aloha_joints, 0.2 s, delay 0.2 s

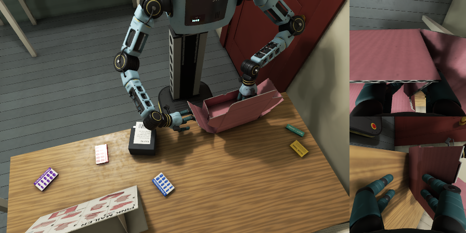R joints 25 39 -33 75 102 -78 -92, 459 -159 65, -9 83 -56, -6 55 83, 57, tips 19 -36 131, 19 36 131, -19 36 131, -19 -36 131. L joints 39 50 -76 116 29 -75 -16, 422 170 24, 36 3 -93, -7 100 0, 0, tips 18 6 130, 19 -8 130, -19 -2 129, -19 12 131. Torso joints 738. Base. Camera 1014 -391 1140, -48 13 -87, 26 97 0
[0.684, 0.864, -1.334, 2.029, 0.506, -1.301, -0.275, 0.00, 0.018, 0.006, 0.130, 0.019, -0.008, 0.130, -0.019, -0.002, 0.129, -0.019, 0.012, 0.131, 0.429, 0.675, -0.576, 1.305, 1.786, -1.368, -1.613, 0.51, 0.019, -0.036, 0.131, 0.019, 0.036, 0.131, -0.019, 0.036, 0.131, -0.019, -0.036, 0.131, 0.738, 0.000, 0.000, 0.000]

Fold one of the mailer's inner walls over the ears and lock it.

[0.669, 0.859, -1.346, 2.017, 0.468, -1.281, -0.258, 0.00, 0.019, -0.006, 0.125, 0.019, 0.011, 0.121, -0.019, 0.013, 0.120, -0.019, -0.009, 0.121, 0.438, 0.601, -0.632, 1.508, 1.700, -1.266, -1.371, 0.52, 0.019, -0.037, 0.131, 0.019, 0.037, 0.131, -0.019, 0.037, 0.131, -0.019, -0.037, 0.131, 0.737, 0.000, 0.000, 0.000]
